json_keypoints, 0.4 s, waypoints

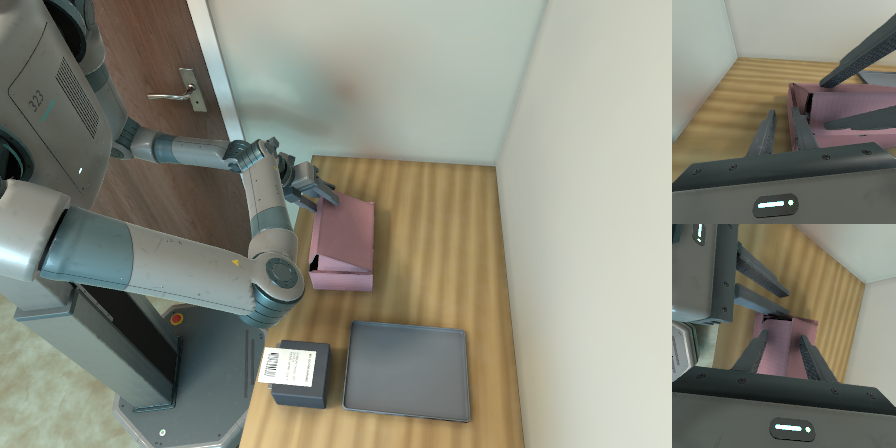R 516 132 908, 50 18 -84, 86 -17 48, 58. L 535 202 870, 87 -23 -44, -17 -97 18, 30. Base. Camera 513 -639 1794, 2 62 -78, 99 -10 -5
{"right": {"points": [455.8, 110.5, 1009.7, 482.6, 138.9, 889.6, 550.1, 125.8, 927.2]}, "left": {"points": [430.8, 230.2, 922.0, 530.9, 178.4, 874.1, 539.2, 226.4, 865.1]}, "base": [0.0, 0.0, 0.000]}

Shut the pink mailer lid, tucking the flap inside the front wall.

{"right": {"points": [459.6, 112.7, 1007.8, 488.0, 140.4, 888.7, 551.5, 128.2, 923.8]}, "left": {"points": [433.7, 231.7, 919.7, 533.6, 179.6, 871.4, 541.8, 227.8, 862.1]}, "base": [-0.9, 0.0, 0.001]}
